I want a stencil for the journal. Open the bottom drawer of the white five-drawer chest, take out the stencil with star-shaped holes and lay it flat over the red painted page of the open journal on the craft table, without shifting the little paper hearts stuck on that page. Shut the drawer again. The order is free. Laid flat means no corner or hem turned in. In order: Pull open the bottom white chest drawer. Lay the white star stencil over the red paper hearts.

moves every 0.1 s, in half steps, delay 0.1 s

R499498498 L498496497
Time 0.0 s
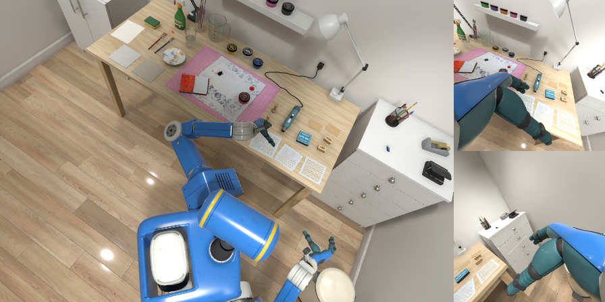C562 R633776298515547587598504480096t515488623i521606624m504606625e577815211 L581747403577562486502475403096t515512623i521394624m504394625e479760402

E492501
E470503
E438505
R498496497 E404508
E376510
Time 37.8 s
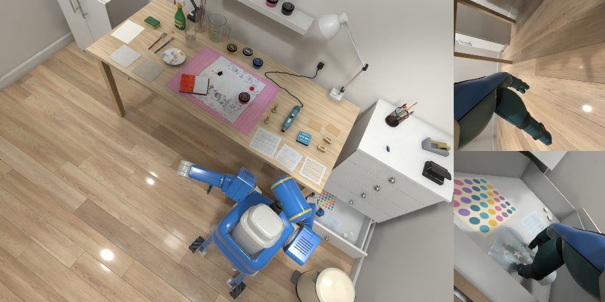C562 R739996381500600500588500453014t516526623i516566624m506544565e680923321 L519963416459586469549492413096t515512623i521394624m504394625e488864405

Rt500504500i500497500m500501498
R499498497t500500501i500500501
R501496498t499499501m500500501
R501496498i499501501m500499502
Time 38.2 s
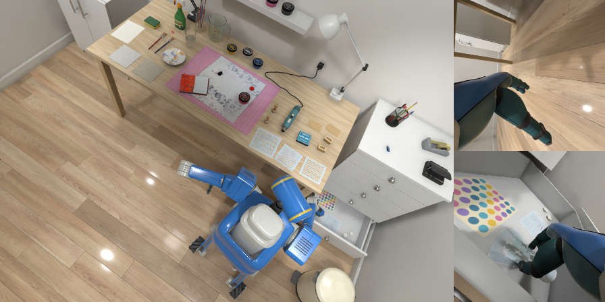C562 R739995381500600500588500453013t516527624i516566625m506545563e680923321 L519963416459586469549492413096t515512623i521394624m504394625e488864405

R501496498m500499504
R498494499m500499504
R498490499m500500504
R500486500t500501500m500500504
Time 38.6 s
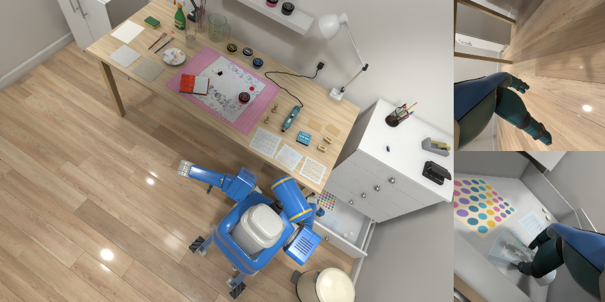C562 R739994381500600500588500453015t515526624i515568626m506543567e680923320 L519963416459586469549492413096t515512623i521394624m504394625e488864405

R501480498m500500504
R500470500
R500460500m500500502
R500450500t500501500m500500502
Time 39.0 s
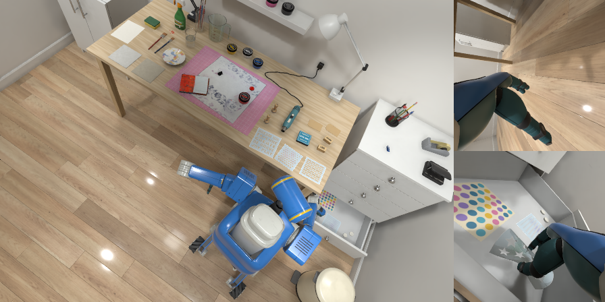C562 R739990381500600500588500453015t515525624i515568626m506543571e680923319 L519963416459586469549492413096t515512623i521394624m504394625e488864405

R501446498
R500442500
R500448500
R500466500
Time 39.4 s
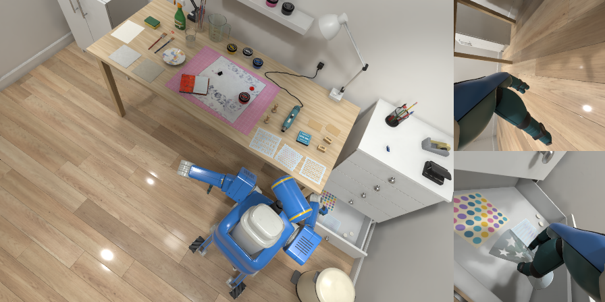C562 R739979381500600500588500453015t515525624i515568626m506543572e681924317 L519963416459586469549492413096t515512623i521394624m504394625e488864405

hold
Ri500499500
hold
hold
R500482500500498500500m500500501
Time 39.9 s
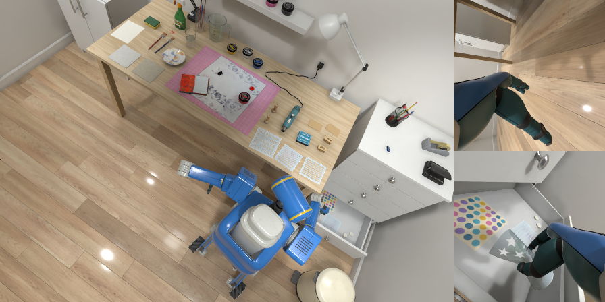C562 R739977381500600500588500453016t515525624i515568626m506543572e681923316 L519963416459586469549492413096t515512623i521394624m504394625e488864405

R499460497500494500500
R498434495502492501500e515496478
R496416494502488501500e520494476
R496400489500486500500e524492474
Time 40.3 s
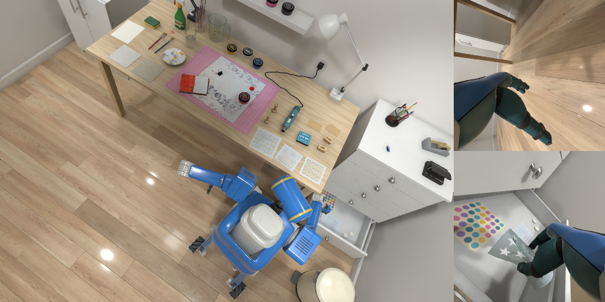C562 R739968380500600500590500457016t515525624i515568626m506543573e682923314 L519963416459586469549492413096t515512623i521394624m504394625e488864405

R492392485500482500500e524490474
R487408476500476500500
R482436467500468500500
R477466456500462500500
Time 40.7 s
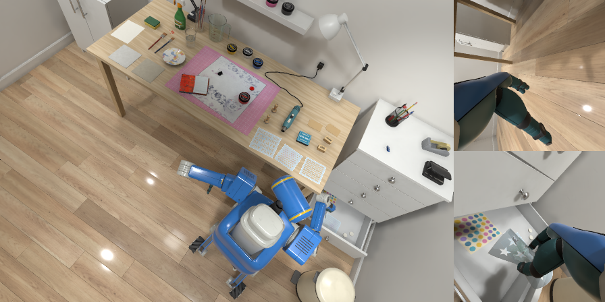C562 R737949377500600501595500470016t515525624i515568626m506543573e686922308 L519963416459586469549492413096t515512623i521394624m504394625e488864405

R475484450500460500500
R472496447499460502500
R472500447500460500500
R472498447500458500500
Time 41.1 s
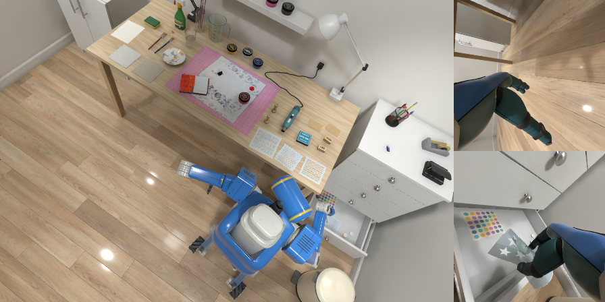C562 R732947367500600500600500497016t515525624i515568626m506543573e686922292 L519963416459586469549492413096t515512623i521394624m504394625e488864405

R470498446500458500500e491476403
R469498448500460500500e491470403
R471500449500460500500
R472500447500460500500
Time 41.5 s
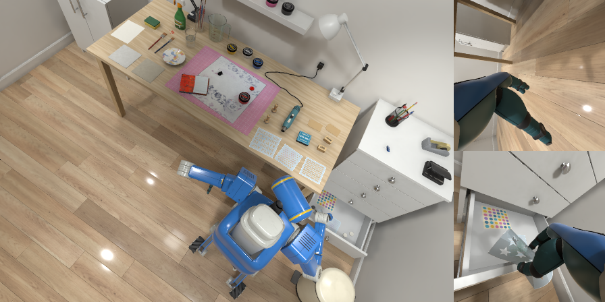C562 R726947357501600500597499525016t515525624i515568626m506543573e683918273 L519963416459586469549492413096t515512623i521394624m504394625e488864405

R472498447499460502500
R472498447499460502500
R472498447500460500500
R471500449502460501500
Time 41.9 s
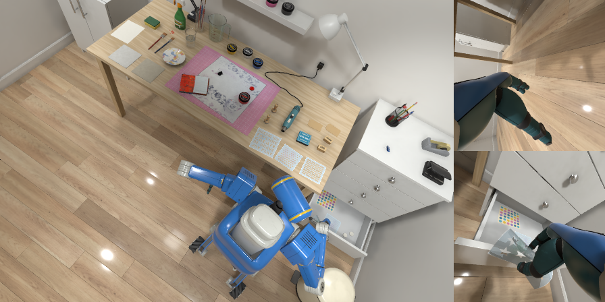C562 R720947346500600500586500551016t515525624i515568626m506543573e680909255 L519963416459586469549492413096t515512623i521394624m504394625e488864405

R472504451502460501500
R477524456500462500500
R481550465500464500500
R490578480500472500500
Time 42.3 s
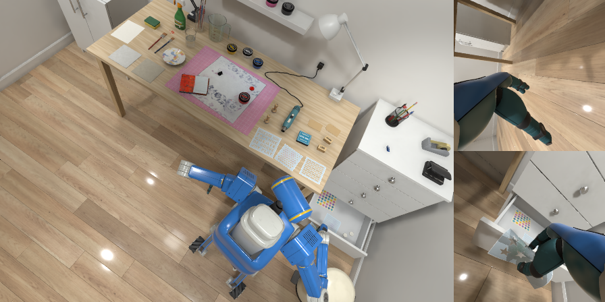C562 R715950337501600500569499572016t515525624i515568626m506543573e676895240 L519963416459586469549492413096t515512623i521394624m504394625e488864405

R497598492500480500500
R500606500500486500500
R503600504500488500500
R504588506500490500500
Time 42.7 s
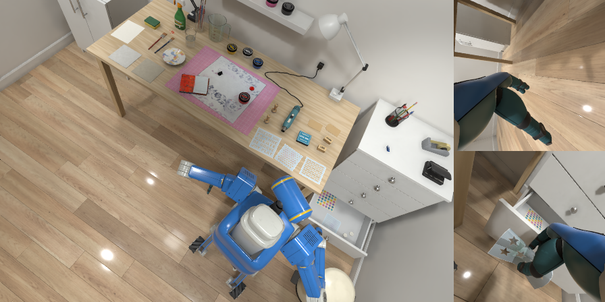C562 R714969336500600500558500581016t515525624i515568626m506543573e675896240 L519963416459586469549492413096t515512623i521394624m504394625e488864405

R505574509500490500500
R510554516
R517534526500496500500
R518514528
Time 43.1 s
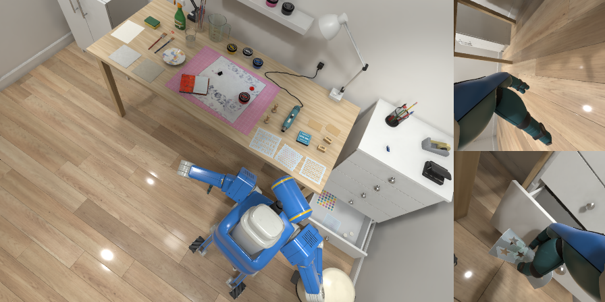C562 R716983338500600500554500584016t515525624i515568626m506543573e676902245 L519963416459586469549492413096t515512623i521394624m504394625e488864405

R515502525
R508498515
hold
hold
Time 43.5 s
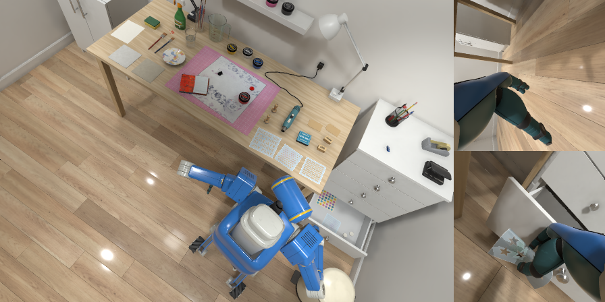C562 R718984342500600500553500585016t515525624i515568626m506543573e679905250 L519963416459586469549492413096t515512623i521394624m504394625e488864405

R509498513
R518498528
R529496547
R536496559t500502500i500499500
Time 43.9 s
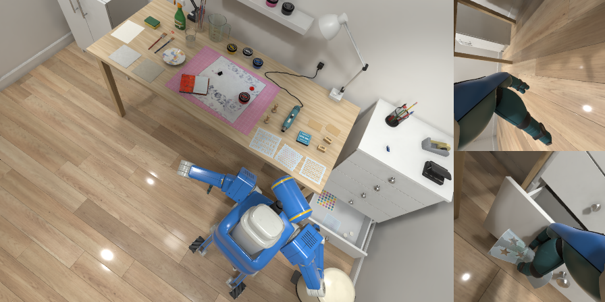C562 R720984346500600500553500585014t515525624i515565626m506543573e680906252 L519963416459586469549492413096t515512623i521394624m504394625e488864405

R545496572
R546494575t500503500
R548494576
R548494576i500500499
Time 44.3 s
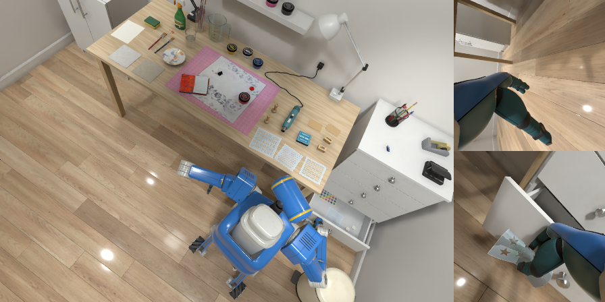C562 R728984359500600500553500585013t515526625i515565626m506543573e687910263 L519963416459586469549492413096t515512623i521394624m504394625e488864405

R547494578t500503500i500499500
R547494578
R547494578
R546494575
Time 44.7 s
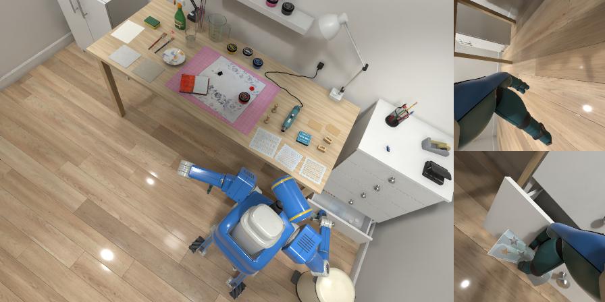C562 R738984373500600500553500585011t515527625i515565626m506543573e694912277 L519963416459586469549492413096t515512623i521394624m504394625e488864405

R546494575t500503499i500498499
R545494572
R542494566
R538494560i500499500
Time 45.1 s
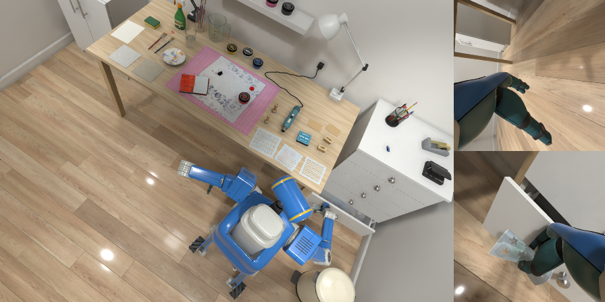C562 R747984389500600500553500585009t516529624i515563625m506543573e700912297 L519963416459586469549492413096t515512623i521394624m504394625e488864405

R532494553
R529494547
R522494537
R519494531
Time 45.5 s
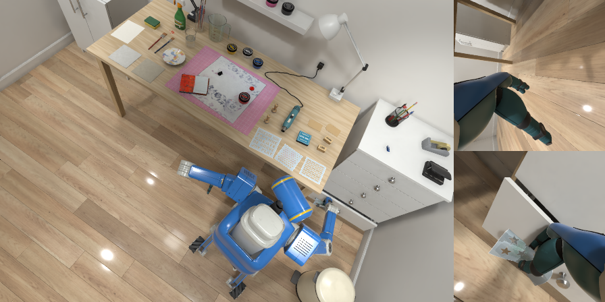C562 R753984398500600500553500585009t516529624i515564626m506543573e702910307 L519963416459586469549492413096t515512623i521394624m504394625e488864405

R514496522
R510496516
R504498506
R501498503
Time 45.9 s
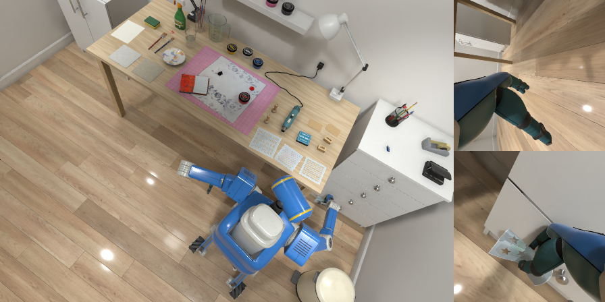C562 R755984402500600500553500585009t516529624i515564626m506543573e703908314 L519963416459586469549492413096t515512623i521394624m504394625e488864405

hold
hold
hold
R492492485
R483484470
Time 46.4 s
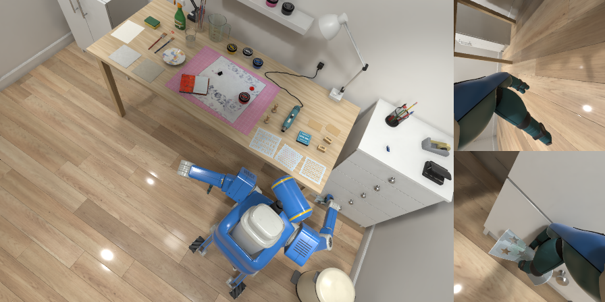C562 R755984402500600500553500585009t516529624i515564626m506543573e703908313 L519963416459586469549492413096t515512623i521394624m504394625e488864405

R473472454e504504427
R468460450
R465440448505500498500
R467420453511498496500
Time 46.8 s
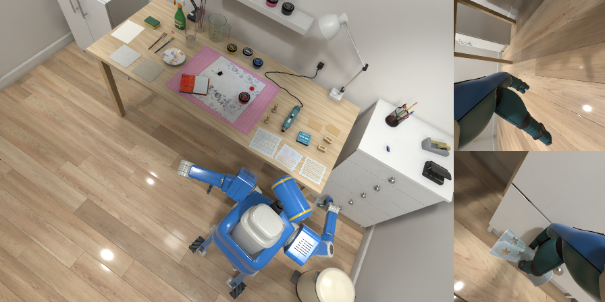C562 R751979395501600500553500585009t516529624i515564626m506543573e703909302 L519963416459586469549492413096t515512623i521394624m504394625e488864405

R474404466514498493500
R480396477515498492500
R483394485515498492500
R484392486515498492500
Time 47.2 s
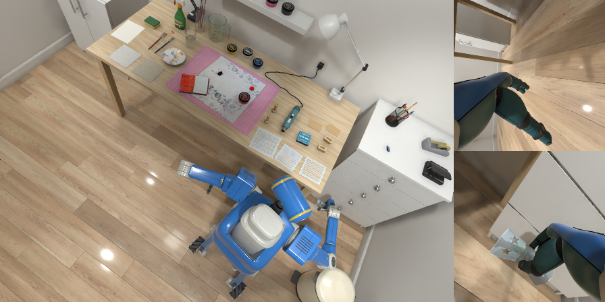C562 R745962388505599509552490585009t516529624i515564626m506543573e702907285 L519963416459586469549492413096t515512623i521394624m504394625e488864405

R486392487515500492500
R486392487515500492500
R484392486515498492500
R484392486516498490500
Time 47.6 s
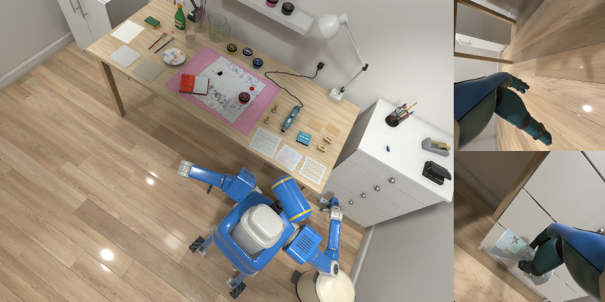C562 R743938385512597520550477583009t516529624i515564626m506543573e703902274 L519963416459586469549492413096t515512623i521394624m504394625e488864405

R484392486516498490500
R485392489517498492500
R485394489517498492500
R486398487515498492500
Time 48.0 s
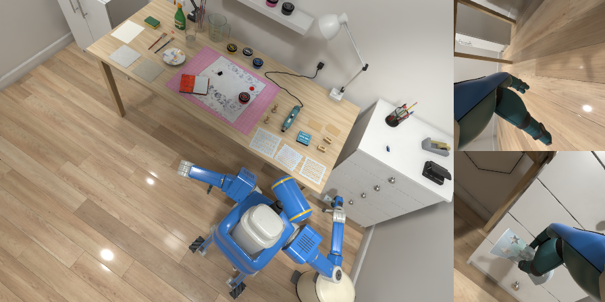C562 R740919383517594529548466581009t516529624i515564626m506543573e703898269 L519963416459586469549492413096t515512623i521394624m504394625e488864405

R488410488512498493500
R489422490510500494500
R492440494509500495500
R494452495509500495500
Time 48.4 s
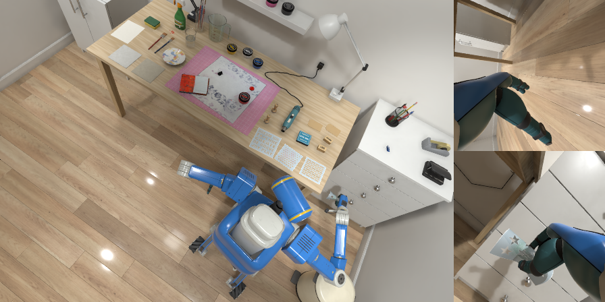C562 R738901381522590538545456578009t516529624i515564626m506543573e705893265 L519963416459586469549492413096t515512623i521394624m504394625e488864405

R497474496
hold
hold
hold
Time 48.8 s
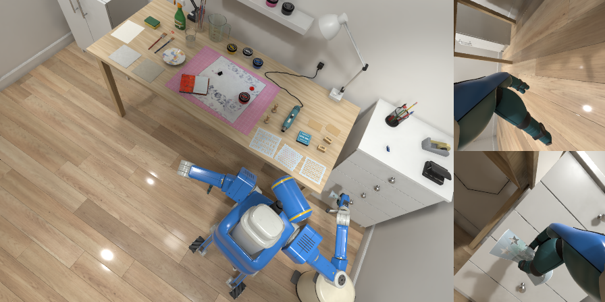C562 R737895381524588541544453576009t516529624i515564626m506543573e705892265 L519963416459586469549492413096t515512623i521394624m504394625e488864405

R498496499 L498496499
R498492499e503488499 L498492499e500494500
R500484500e501480498 L500486500e500488500
R501476498e501476498 L500478500e500480500
R501470498e500472500 L500472500e500474500
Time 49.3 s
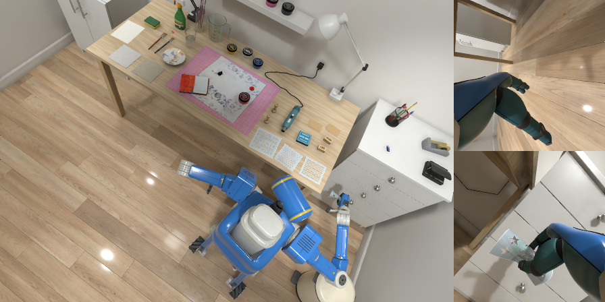C562 R737894381524588541544453576009t516529624i515564626m506543573e705890264 L519961416459586469549492413096t515512623i521394624m504394625e488863405

R499464497e500466500 L500464500e500466500
R498456499e500458500 L500456500e500458500
R498450499e502454501 L500452500e500454500
R500446500e504452502 L500446500e499448502
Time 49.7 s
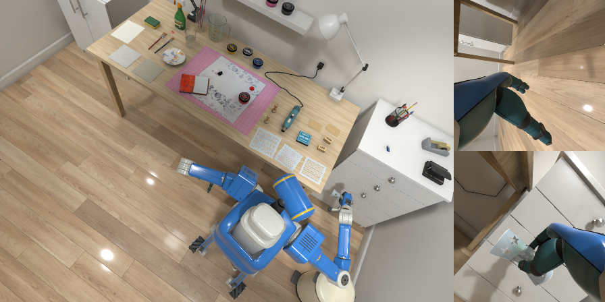C562 R737887381524588541544453576009t516529624i515564626m506543573e705884264 L519955416459586469549492413096t515512623i521394624m504394625e488856405

R500444500e504452502 L500444500e499448502
R500448500e502452501 L498446499e499448502
R498452499e500454500 L499452497e500454500
R498456499e500456500 L500456500e500458500
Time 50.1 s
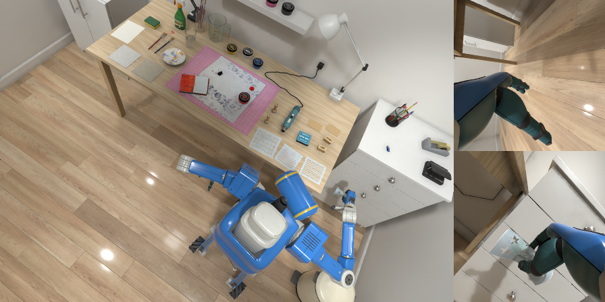C562 R737877381524588541544453576009t516529624i515564626m506543573e706874264 L519944416459586469549492413096t515512623i521394624m504394625e488846405

R498456499e500458500 L500456500e500460500
R501456498e500460500 L500458500e500460500
R501456498e499460502 L499458497e500460500
R500456500e500458500 L500456500e500458500
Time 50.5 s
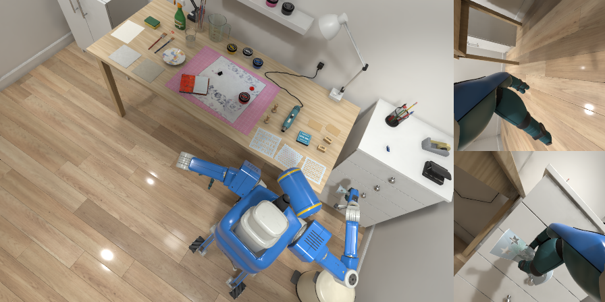C562 R737869381524588541544453576009t516529624i515564626m506543573e706865264 L519936416459586469549492413096t515512623i521394624m504394625e488838405

R498456499e500456500 L500456500e500456500
R498456499e500456500 L500456500e500458500
R499456497e500458500 L498458499e500458500
R500454500e500458500 L498456499e500458500
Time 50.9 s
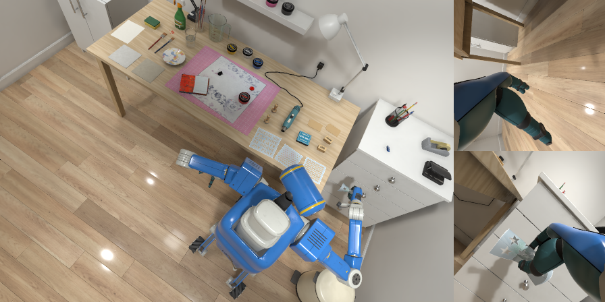C562 R737860381524588541544453576009t516529624i515564626m506543573e706857264 L519927416459586469549492413096t515512623i521394624m504394625e488829405

R500454500e499458502 L500456500e500458500
R500452500e499454502 L500450500e500454500
R499452497e500454500 L500452500e500454500
R499452497e500456500 L499452497e500454500
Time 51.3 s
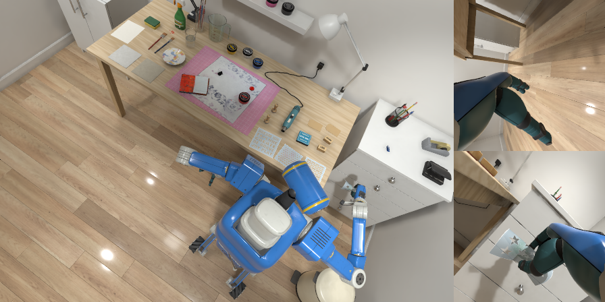C562 R737852381524588541544453576009t516529624i515564626m506543573e706848265 L519919416459586469549492413096t515512623i521394624m504394625e488821405

R498454499e500458500 L499456497e500458500
R500454500e500456500 L500456500e500456500
R500454500e500454500 L500456500e500458500
R499454497e498456499 L500454500e500456500
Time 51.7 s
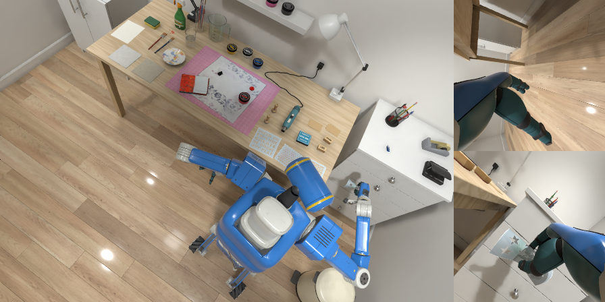C562 R737843381523588541544453576009t516529624i515564626m506543573e706840265 L519910416459586469549492413096t515512623i521394624m504394625e488812405

R499452497e500456500 L498450499e500454500
R498456499e500458500 L500456500e500458500
R500454500e502456501 L500454500e500456500
R500454500e500456500 L500456500e500458500
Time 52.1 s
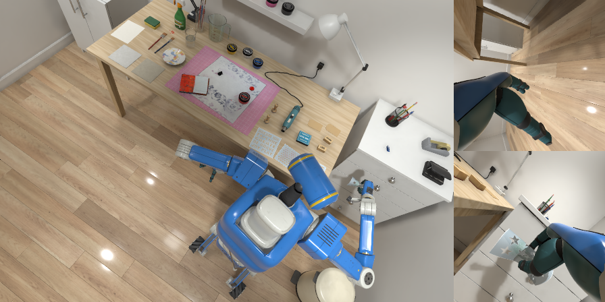C562 R737834381524588541544453576009t516529624i515564626m506543573e706831264 L519901416459586469549492413096t515512623i521394624m504394625e488803405

R501454498e500456500 L499454497e500456500
R498458499e498458499 L499458497e500460500
R498456499e500458500 L500456500e500458500
R498452499e500456500 L500454500e500456500
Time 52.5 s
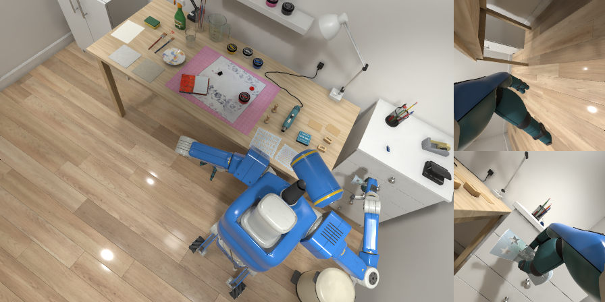C562 R737826381524588541544453576009t516529624i515564626m506543573e706822264 L519893416459586469549492413096t515512623i521394624m504394625e488795405

R499452497e500456500 L498454499e500456500
R499454497e500456500 L498454499e500456500
R500456500e500458500 L500456500e500458500
R500454500e499456502 L500454500e500456500
